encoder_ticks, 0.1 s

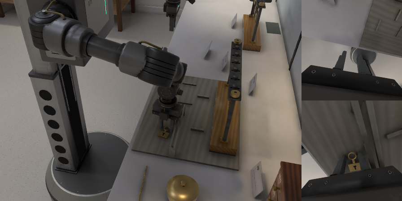R joints 88 16 -125 105 -56 -11 -84, 443 -143 762, 0 1 -100, 99 -16 0, 35. L joints 123 51 -124 139 -71 8 -8, 374 329 982, 0 0 -100, -1 -100 0, 33. Torso joints 726. Base. Camera 578 -1038 1647, -17 75 -64, 97 23 1
3047,2226,629,3244,1414,1926,1093,35,3452,2630,640,3628,1244,2143,1962,33,726,0,0,2048

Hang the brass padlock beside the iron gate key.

3045,2225,628,3241,1415,1926,1092,32,3451,2630,640,3626,1244,2144,1961,33,726,0,0,2048
